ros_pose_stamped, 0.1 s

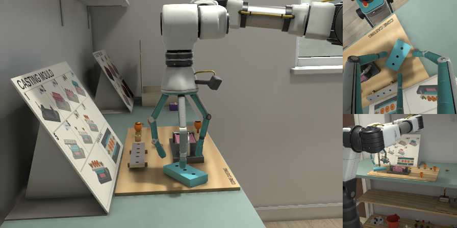R 508 88 65, 0 0 -100, 81 59 0, 79, tips 0 -46 200, 40 23 199, -40 23 199. Base. Camera 473 851 334, 7 -97 -22, -100 -7 -2
pose: {position: {x: 0.5079, y: 0.0875, z: 0.0649}, orientation: {x: -0.454, y: -0.891, z: 0.001, w: 0.000}}
gripper: {position: 0.0794}
thumb: {thumb_x: 0.0000, thumb_y: -0.0461, thumb_z: 0.1997}
index: {index_x: 0.0401, index_y: 0.0232, index_z: 0.1993}
middle: {middle_x: -0.0397, middle_y: 0.0232, middle_z: 0.1995}
base: {forward: 0.0000, left: 0.0000, turn_left: 0.000}

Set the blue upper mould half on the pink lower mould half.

pose: {position: {x: 0.5087, y: 0.0889, z: 0.0539}, orientation: {x: -0.446, y: -0.895, z: 0.001, w: 0.001}}
gripper: {position: 0.0800}
thumb: {thumb_x: 0.0000, thumb_y: -0.0463, thumb_z: 0.1997}
index: {index_x: 0.0406, index_y: 0.0233, index_z: 0.1993}
middle: {middle_x: -0.0403, middle_y: 0.0235, middle_z: 0.1994}
